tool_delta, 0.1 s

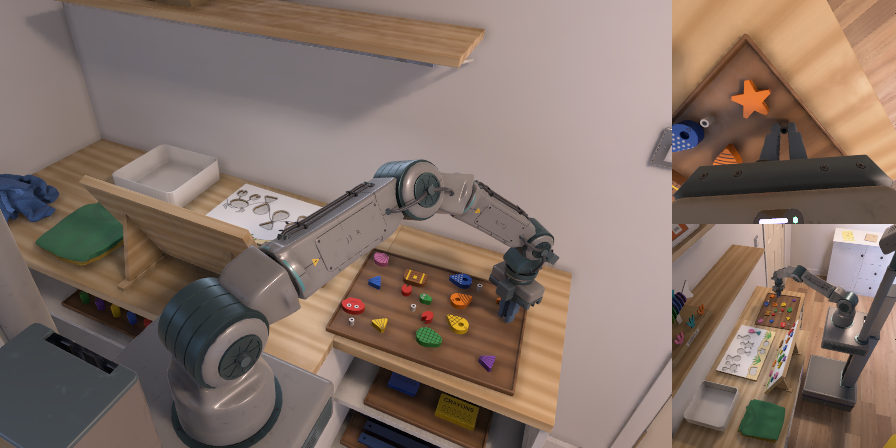R 418 833 785, 1 100 0, 52 -1 -86, 11. Base. Camera 861, 1 59 80, 100 -2 0

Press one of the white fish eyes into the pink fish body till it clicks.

R500500499500500500489 B500500500
